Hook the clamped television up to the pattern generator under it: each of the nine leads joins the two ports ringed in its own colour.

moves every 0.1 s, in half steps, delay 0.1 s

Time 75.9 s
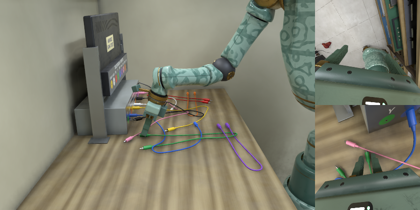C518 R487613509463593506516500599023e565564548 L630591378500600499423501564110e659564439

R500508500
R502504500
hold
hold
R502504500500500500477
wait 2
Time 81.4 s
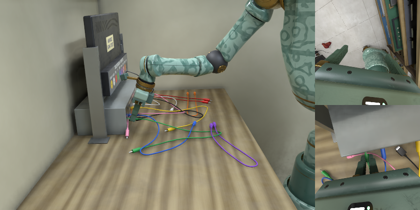C518 R475604526462592503507500600011e560558558 L630591378500600499423501564110e659564439

hold
hold
R500500500500500500512
hold
hold
hold
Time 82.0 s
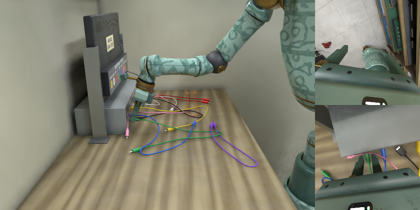C518 R475604526462592503506500600023e560558558 L630591378500600499423501564110e659564439

R504496501
R520484499500500502500
R542472495500494502500
R561470492500470500500
R573472490500442500500
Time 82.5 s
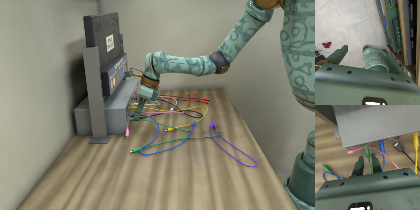C518 R481600525461592501503500600023e563559560 L630591378501600499423501564110e659564439

R577478489500426500500
R577482489500420498500
R575486488500416498500
R573486486500414498500e525472555
R571488486500414498500e517474544
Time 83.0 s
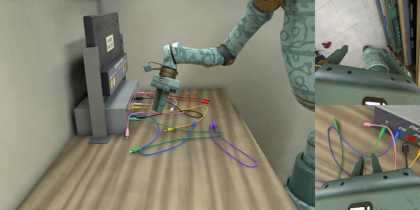C518 R500595523468592477439499579023e573555578 L630591378500600499423501564110e659564439

R567490487500414498500e508472537
R563492488500414500500e499470531
R559494488500412500500e491472522
R557494489500412500500e482474515
R553494489502414498500e475476508
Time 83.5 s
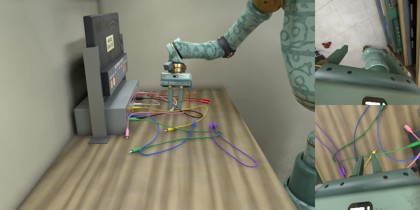C518 R517593519493592462401498514023e576548587 L630591378500600499423501564110e659564439

R551496490502414498500
R549496490500414498500
R545498490500416500500
R541496491500416500500e457482487
R539498491502414500500e454486481
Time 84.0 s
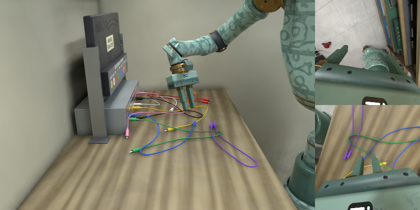C518 R531592516524593471424499435023e565541587 L630591378501600499423501564110e660564439

R539498491502414500500e454486477
R535500490500416500500e455486473
R531500491500416500500e456490469
R529502493500414500500e460496464
R527502493502414500500e465502461
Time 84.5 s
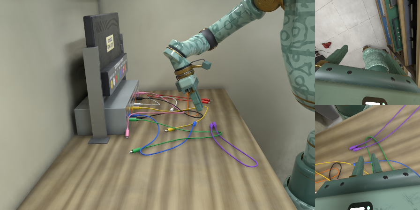C518 R539593514536593494485499401023e556538582 L630591378500600499424501564110e659564439

R525504492502416500500e473508458
R521504492500416500500e479512457
R519508493500416500500e483516458
R517510491500416500500
R513512492500416500500e484508464
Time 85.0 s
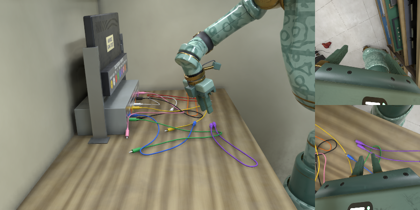C518 R545594512529593522559500419023e549540571 L630591378501600499424501564110e659564439

R509514492500416500500e481498469
R507518493500418500500e483498472
R503524493500426500500e492504477
R501534496500448500500e504514485
R502538498500472500500e513522492
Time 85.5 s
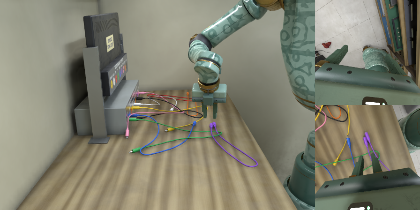C518 R546601510506593537598501481023e546542562 L630591378500600499423501564110e659564439

R500526500500490500500
R500510500
hold
R500500500
hold
hold
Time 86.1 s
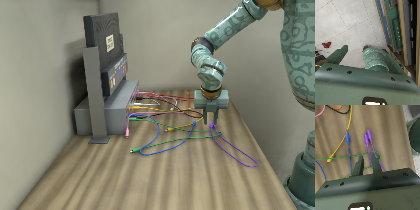C518 R546604510505593537599501486023e547545562 L630591378500600499423501564110e659564439

R501510496500500500492
R503522491
R505532491
R503532493
R501528496
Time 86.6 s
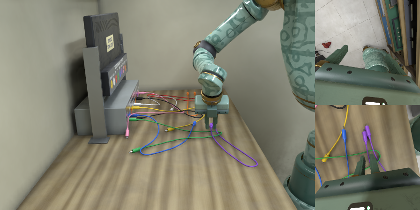C518 R547610508505593537599501486015e550549560 L630591378500600499423501564110e659564439

R502520498
R502512500
hold
hold
hold
R500500500500500500485
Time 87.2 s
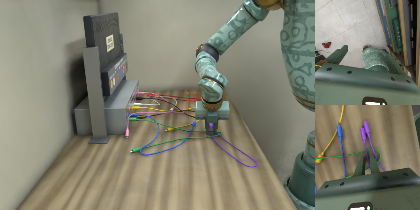C518 R547613508505593537599501486015e552551559 L630591378500600499423501564110e659564439

hold
hold
hold
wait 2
R498484502
R494470503
